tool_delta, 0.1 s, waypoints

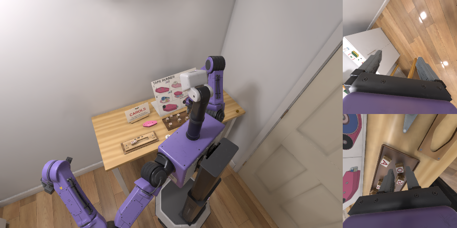R 198 1081 946, 0 100 0, 87 0 -49, 32. L -494 857 260, -40 91 -5, 86 36 -36, 94. Base. Camera 1142, 3 76 65, 100 -4 0

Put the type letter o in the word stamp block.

R502499526500500499500 L500500500499501500500 B500500500
